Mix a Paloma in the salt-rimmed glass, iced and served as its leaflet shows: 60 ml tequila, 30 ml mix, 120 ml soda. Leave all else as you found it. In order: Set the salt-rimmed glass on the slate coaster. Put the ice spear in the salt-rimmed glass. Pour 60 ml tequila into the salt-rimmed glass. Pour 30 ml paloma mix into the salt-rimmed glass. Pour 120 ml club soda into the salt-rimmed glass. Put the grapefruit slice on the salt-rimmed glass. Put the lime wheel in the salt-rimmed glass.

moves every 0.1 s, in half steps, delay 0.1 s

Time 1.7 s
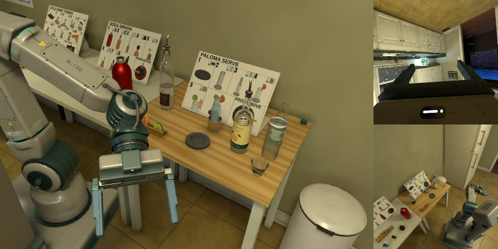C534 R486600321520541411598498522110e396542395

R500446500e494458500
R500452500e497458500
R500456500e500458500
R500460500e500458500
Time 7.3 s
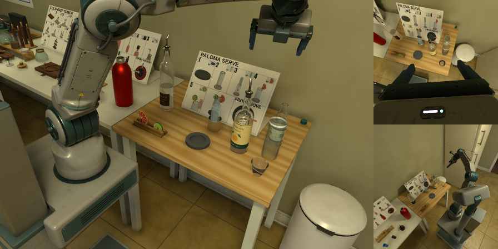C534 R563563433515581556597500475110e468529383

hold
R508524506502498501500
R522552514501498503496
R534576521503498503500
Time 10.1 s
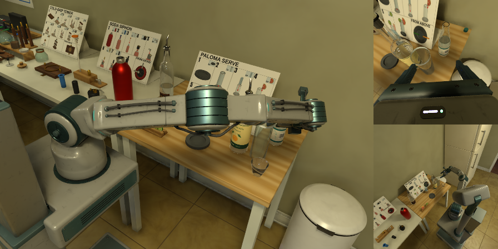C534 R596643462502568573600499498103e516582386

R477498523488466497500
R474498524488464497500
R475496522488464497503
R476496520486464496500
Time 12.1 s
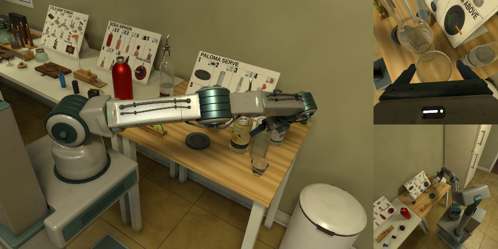C534 R583661477469581549585499553106e522596412

R497500501498500499460
R500498500500500500460
R500500500500500500477
hold
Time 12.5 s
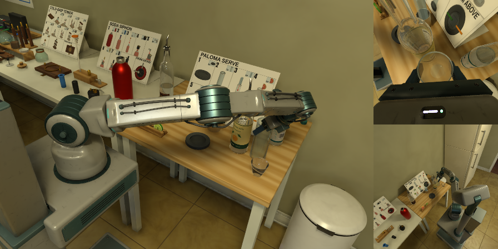C534 R583661477469582549585500553066e522595412

R500500500
R501486498
R502464496502498501500
R499438487
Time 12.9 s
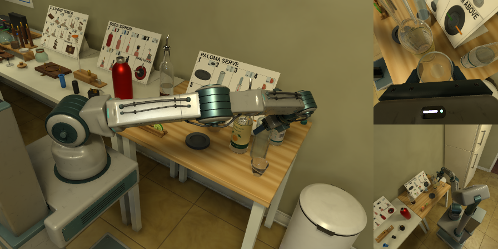C534 R583659477469582549584500554066e522595412

R501420472503498499500
R499408458
R490406452503496499500
R472420455502494496500e478436445
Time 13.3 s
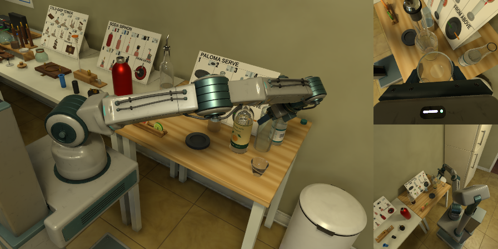C534 R583642470469581549584499555066e520586409

R445444465500490496500e470430434
R420470478497488497500e461426433
R402494490497488497500
R392510497497488497500
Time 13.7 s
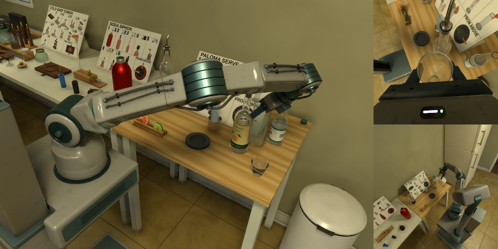C534 R570633464468583547579496561066e514571396

R390514498494486498500
R392516503494488498500e462452473
R394520513496490498500
R401524527498492499500
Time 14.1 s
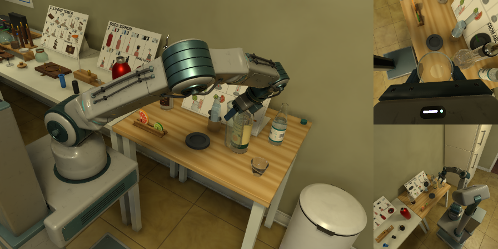C534 R546636465467585541574496567066e504558387

R408526545499494502500
R421530562e502492525
R435532574500500504500e515506537
R452534586502504505500e525518548
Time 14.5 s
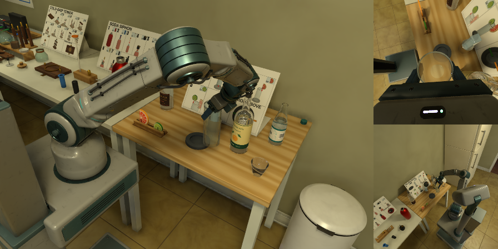C534 R528643476465585540571497570066e501553389

R466534592504506506500
R479528584504508506500
R489520565502506505500
R495512541501504503500
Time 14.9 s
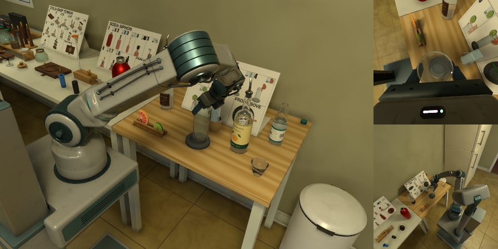C534 R521650494462582543574499567066e507558400

R499504517
hold
hold
hold
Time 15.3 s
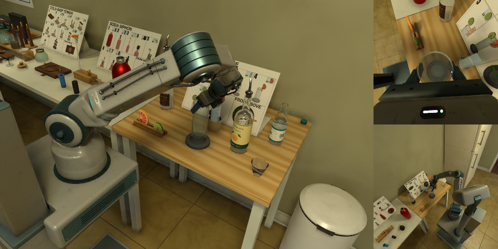C534 R521651498462582543575500566066e509560404

R499516502502500501500
R497530501
R498534499
R498526499
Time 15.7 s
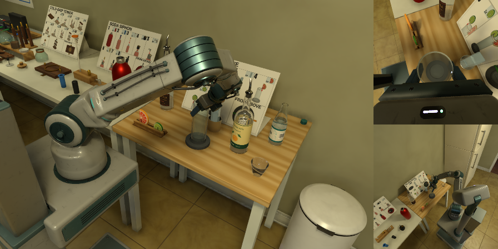C534 R521655498462581544575499566066e510562404

R497520501
R499516502500500500534e508516497
R500508500e506512496
Re503504497
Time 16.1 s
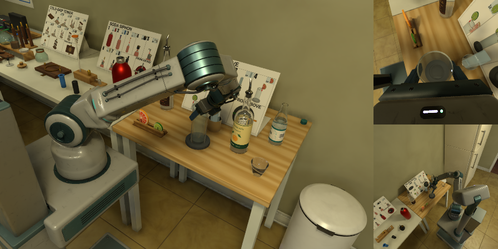C534 R521660498462581544575499566086e512565405

hold
hold
hold
R509480489
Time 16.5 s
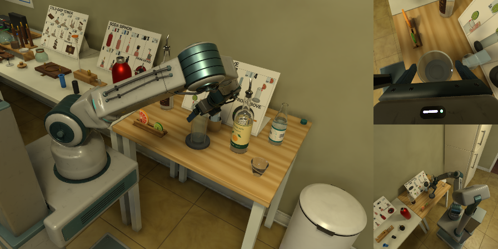C534 R521660498462581544575499566100e512565404

R521456476
R532434462
R535424459498498499483
R535430469492494492500
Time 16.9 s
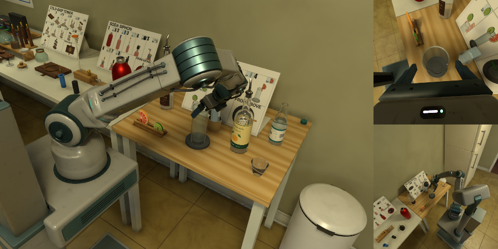C534 R526649492462581544575499566100e509561400

R532444488487488485466e477466518
R524464510483484479500
R519478526482482477494
R519476541481482474500
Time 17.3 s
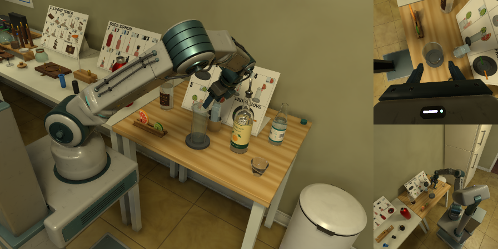C534 R532639491469589533569498573058e504553403

R524468554481482474500
R527464568481482472500
R529470578481482472500e493508595
R530484583481482474500
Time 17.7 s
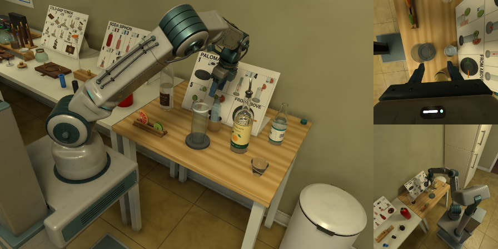C534 R537632503483597516558496582058e501550421

R530498581480486476500
R524504569485488480500
R515504550489492486500
R509502526492496492500
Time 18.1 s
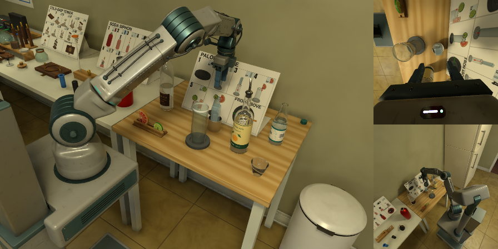C534 R543631519497600502548499588058e500556441

R503502508
hold
hold
R500520500
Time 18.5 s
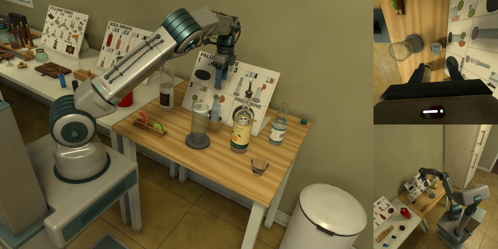C534 R543631521500600500548500588058e499558446

R499544502
R497566503501500498500e515522500
R494578504
R497580503
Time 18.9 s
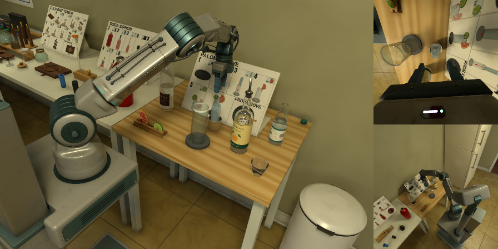C534 R543642521500600500548500588058e501560447

R497578503
R499568502
R501558498
R500542500
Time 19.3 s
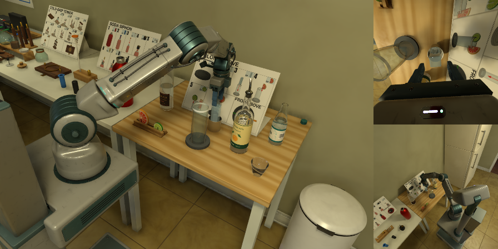C534 R543658522501600500548500588058e504567449

R500530500
R500514500
hold
hold
